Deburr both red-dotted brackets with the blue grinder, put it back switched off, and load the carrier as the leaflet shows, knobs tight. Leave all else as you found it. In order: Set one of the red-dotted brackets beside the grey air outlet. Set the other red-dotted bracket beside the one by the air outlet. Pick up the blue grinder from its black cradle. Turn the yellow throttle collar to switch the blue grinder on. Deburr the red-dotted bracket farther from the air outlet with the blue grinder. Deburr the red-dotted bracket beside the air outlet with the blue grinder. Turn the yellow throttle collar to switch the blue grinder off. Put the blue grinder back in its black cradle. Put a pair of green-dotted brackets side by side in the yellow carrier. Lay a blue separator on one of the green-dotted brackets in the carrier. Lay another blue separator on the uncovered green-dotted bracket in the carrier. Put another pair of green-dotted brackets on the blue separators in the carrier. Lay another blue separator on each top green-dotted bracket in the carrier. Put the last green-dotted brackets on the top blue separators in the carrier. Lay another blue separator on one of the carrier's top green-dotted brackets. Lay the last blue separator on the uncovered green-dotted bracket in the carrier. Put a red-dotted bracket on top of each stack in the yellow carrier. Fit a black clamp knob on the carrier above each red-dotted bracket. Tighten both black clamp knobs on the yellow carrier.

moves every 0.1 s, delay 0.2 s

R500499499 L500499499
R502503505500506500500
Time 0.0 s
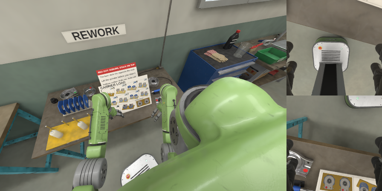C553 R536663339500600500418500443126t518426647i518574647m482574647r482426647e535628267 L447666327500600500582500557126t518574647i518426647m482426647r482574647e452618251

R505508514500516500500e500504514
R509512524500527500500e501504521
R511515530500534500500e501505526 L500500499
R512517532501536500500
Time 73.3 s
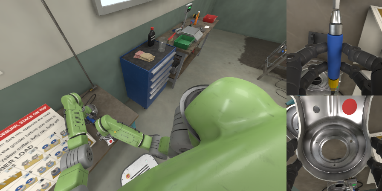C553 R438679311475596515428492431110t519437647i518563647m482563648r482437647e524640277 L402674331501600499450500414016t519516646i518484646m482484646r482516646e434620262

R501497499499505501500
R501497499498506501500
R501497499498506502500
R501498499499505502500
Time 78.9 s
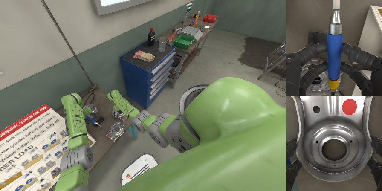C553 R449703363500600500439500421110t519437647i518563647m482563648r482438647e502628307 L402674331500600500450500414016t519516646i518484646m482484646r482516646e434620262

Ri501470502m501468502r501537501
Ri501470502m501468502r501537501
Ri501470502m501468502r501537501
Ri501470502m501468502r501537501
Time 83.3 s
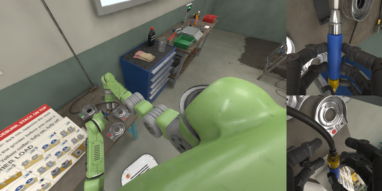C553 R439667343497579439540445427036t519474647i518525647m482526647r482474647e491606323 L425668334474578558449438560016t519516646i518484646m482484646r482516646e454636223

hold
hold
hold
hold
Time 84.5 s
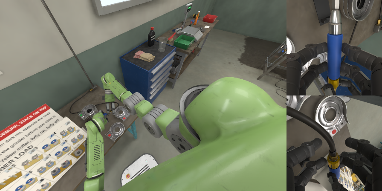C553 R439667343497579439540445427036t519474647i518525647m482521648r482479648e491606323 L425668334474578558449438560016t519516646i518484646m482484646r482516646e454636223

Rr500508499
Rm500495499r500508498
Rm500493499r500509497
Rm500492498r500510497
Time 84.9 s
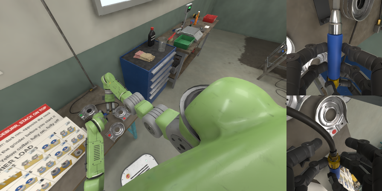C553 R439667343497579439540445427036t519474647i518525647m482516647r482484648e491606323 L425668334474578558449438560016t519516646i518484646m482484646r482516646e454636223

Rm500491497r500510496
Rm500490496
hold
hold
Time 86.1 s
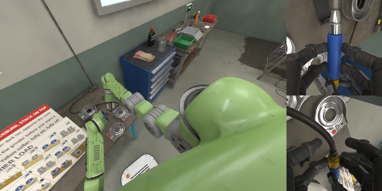C553 R439667343497579439540445427036t519474647i518525647m482514647r482484648e492606323 L425668334474578558449438560016t519516646i518484646m482484646r482516646e454636223

R501498498505499503500 L500499500493501495500
R502498498508499506500 L499499500487502492500
R502499498510498507500 L499498501483503489500
R501499499512498508500 L499498501481503488500
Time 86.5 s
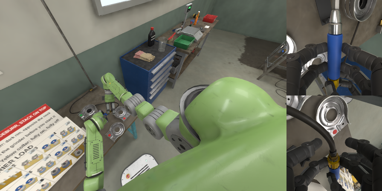C553 R439667343495582443542450424036t519474647i518525647m482514647r482483648e494610320 L425668334479582553447445565016t519516646i518484646m482484646r482516646e452634229

R501499499512498508500 L499498502481503487500
R501499498512497509500 L499498502480503487500
R501498498512497509500 L498498502480504486500
R501498498512498508500 L498498502480504486500
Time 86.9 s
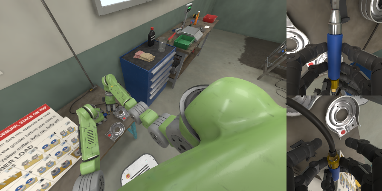C553 R439667343488589456548466419036t519474647i518525647m482514647r482483648e498617314 L425668334494594533443470577016t519516646i518484646m482484646r482516646e448629241

R501498499512498508500 L498499502480503487500
R501499499513498509500 L499499502479503487500
R501499498513497509500 L499500502479504487500
R502499498512498509500 L499500502481504487500
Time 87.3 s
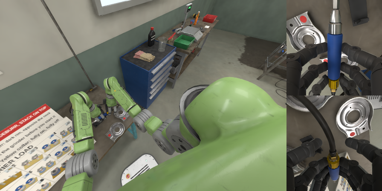C553 R439667343478593472554487417036t519474647i518525647m482514647r482483648e505624306 L425668334515599504445504583016t519516646i518484646m482484646r482516646e440618259

R501499498511498508500 L499500501483503489500
R501499498510498507500 L499500500485502491500
R501499498506499505500 L500498499490501494500
hold
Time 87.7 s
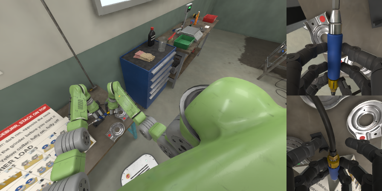C553 R439667343466593489557511419036t519474647i518526647m482514647r482483648e513631296 L424668335534590473454541579016t519516646i518484646m482484646r482516646e430598282

R501499499501500501500 Lt499470483i501540476m501543469r501458473
Li501540476m501543469r501458473
Li501540476m501543469r501457473
L500498499500501500500
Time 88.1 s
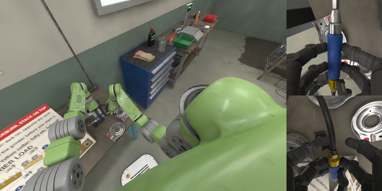C553 R439667343463593493557517420036t519474647i518526647m482514647r482483648e514632295 L424668334537587467456548576016t518516646i518484646m482484646r482516646e429595284

hold
R500500500
L501498498
hold
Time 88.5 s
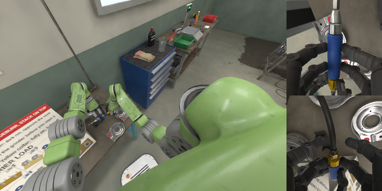C553 R439667344463593493557517420036t519474647i518526647m482514647r482483648e514632295 L424668335537587467457548576016t518516646i518484646m482484646r482516646e428595285

hold
hold
hold
Rm500493498r500504499
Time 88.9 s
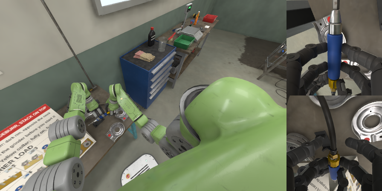C553 R439667344463593493557517420036t519474647i518526647m482514647r482483648e514632295 L424668335536587467456547577016t518516646i518484646m482484646r482516646e429595285

R501499499m500497499r500501500
R501498499m500501500r500499500
R501496499t500498500i500502500
R504486500t500497500i500503500m500502500r500499499 L500500497
R508476501t500497500i500503500m500502500r500498500 L499504497501500500500
R509472500t500496500i500504500m500508500r500493500 L497508497505499503500
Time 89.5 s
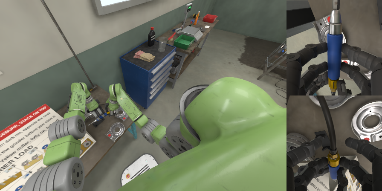C553 R439666344463593493557517420038t519473647i518526647m482516647r482481648e514631295 L424668335537587467457548576016t518516646i518484646m482484646r482516646e428595285

R508474500t500498500i500502500m500512500r500490499 L497512496510498506500
R505483499t500501500i500499500r500493499 L497515494513498508500
Rt500503500 L497514494513498509500
L498509496508499506500
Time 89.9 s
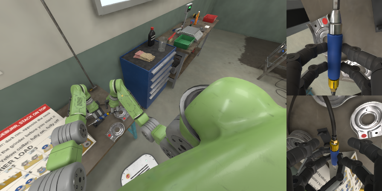C553 R442655344462592493557517420045t519469647i518530647m482525647r482474647e514629296 L423672334532592476453538580016t518516646i518484646m482484646r482516646e432606276

hold
L500499500501500500500
hold
hold
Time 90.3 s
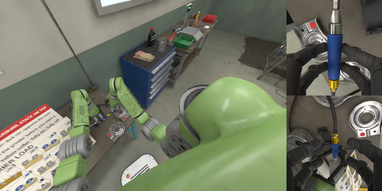C552 R442655345463593493557517420040t519472647i518528647m482528647r482472647e513629297 L422676334526596485449526582016t518516646i518484646m482484646r482516646e433611271

hold
hold
hold
R501499498 L501499497
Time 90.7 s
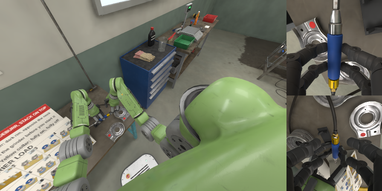C553 R442655344463593493557517420040t519472647i518528647m482528647r482472647e513629297 L422676334526596486449526582016t518516646i518484646m482484646r482516646e434611270

hold
hold
hold
L500498499
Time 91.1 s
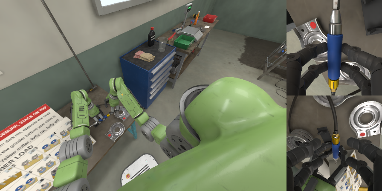C553 R442655344463593493557517420040t519472647i518528647m482528647r482472647e513629297 L422676333526595486449526582016t518516646i518484646m482484646r482516646e434612270

L494503501501497503500
L484513505502492508500
R500499499 L475522508503487511500
L470527510505483514500
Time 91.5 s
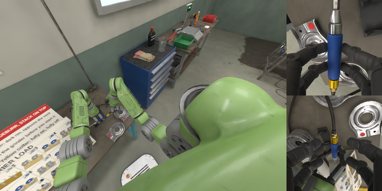C553 R442655344463593493557517420040t519472647i518528647m482528647r482472647e513629297 L419679335522597488444523580016t518516646i518484646m482484646r482516646e433613270

L469529510506483514500
L472530509506485512500
L480529506505489509500
L490528503504494506500
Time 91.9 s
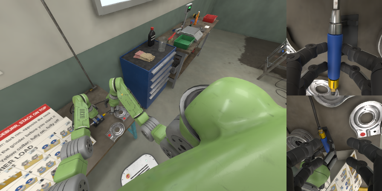C553 R442655344463593493557517420040t519472647i518528647m482528647r482472647e513629297 L407690339508600496427508567016t518516646i518484646m482484646r482516646e433616270

L497521500
hold
L500501499501499501500
hold
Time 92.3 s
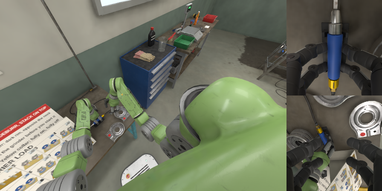C553 R442655344463593493557517420040t519472647i518528647m482528647r482472647e513629297 L403700341501600500421501562016t518516646i518484646m482484646r482516646e432617271

hold
hold
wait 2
L500499500
hold
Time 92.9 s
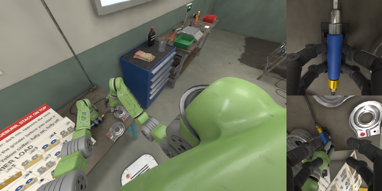C553 R442655344463593493557517420040t519472647i518528647m482528647r482472647e513629297 L403700341501600501421500561016t518516646i518484646m482484646r482516646e432617271

hold
hold
R510506509501498497500t500498500i500502500m500502500r500498500 Lt500477488i500532484m500535480r500466482
R521513519503495494500t500492500i500508500m500508500r500492500 L500498500t500492497i500512496m500513495r500487496
